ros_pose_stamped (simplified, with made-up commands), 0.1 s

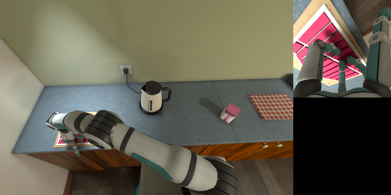R 306 656 24, 2 0 -100, -10 99 0, 27, tips 0 -22 133, 109 -36 133, 13 17 133, -12 17 132, -107 -35 135. Base. Camera 14 196 904, 59 3 -81, 6 -100 0
pose: {position: {x: 0.3057, y: 0.6563, z: 0.0238}, orientation: {x: -0.051, y: 0.999, z: 0.000, w: 0.012}}
gripper: {position: 0.0266}
thumb: {thumb_x: 0.0000, thumb_y: -0.0216, thumb_z: 0.1329}
index: {index_x: 0.1086, index_y: -0.0355, index_z: 0.1331}
middle: {middle_x: 0.0125, middle_y: 0.0170, middle_z: 0.1327}
ring: {ring_x: -0.0123, ring_y: 0.0173, ring_z: 0.1325}
little: {little_x: -0.1068, little_y: -0.0346, little_z: 0.1347}
base: {forward: 0.0000, left: 0.0000, turn_left: 0.000}

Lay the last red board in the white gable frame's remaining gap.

pose: {position: {x: 0.3148, y: 0.6502, z: 0.0564}, orientation: {x: -0.051, y: 0.999, z: 0.000, w: 0.012}}
gripper: {position: 0.0344}
thumb: {thumb_x: 0.0000, thumb_y: -0.0266, thumb_z: 0.1329}
index: {index_x: 0.1126, index_y: -0.0365, index_z: 0.1301}
middle: {middle_x: 0.0155, middle_y: 0.0220, middle_z: 0.1327}
ring: {ring_x: -0.0153, ring_y: 0.0213, ring_z: 0.1325}
little: {little_x: -0.1108, little_y: -0.0366, little_z: 0.1307}
